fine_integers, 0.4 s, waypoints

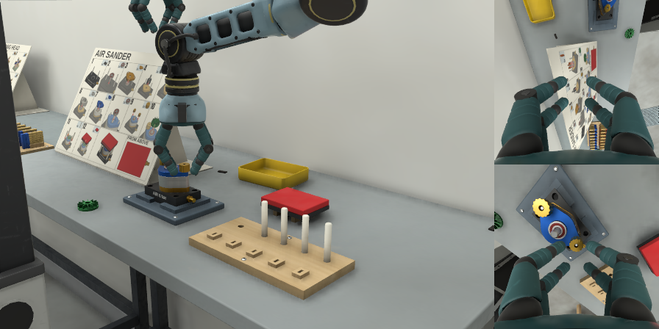R 245 -46 974, -1 1 -100, 77 -64 -2, 28, tips 19 -23 131, 19 21 131, -19 19 130, -19 -18 131. L 373 191 1213, 0 0 -100, -99 10 0, 26, tips 19 21 131, 19 -21 131, -19 -21 131, -19 21 131. Base. Camera -324 -785 1258, 67 68 -29, 71 -71 -1
24529,-4564,97366,-28276,-13314,116,2808,1882,-2296,13072,1857,2132,13101,-1857,1868,13042,-1857,-1820,13086,37287,19070,121286,-21028,23333,-13,2641,1874,2120,13094,1857,-2141,13104,-1857,-2070,13124,-1857,2106,13083,0,0,0

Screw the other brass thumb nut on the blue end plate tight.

25694,-5041,97388,-21943,-22300,216,2636,1882,-2108,13121,1857,2079,13097,-1857,2119,13143,-1857,-2072,13088,37279,19076,121301,-21032,23334,6,2613,1852,2052,13122,1857,-2150,13100,-1857,-2038,13113,-1857,2047,13080,9,-2,0
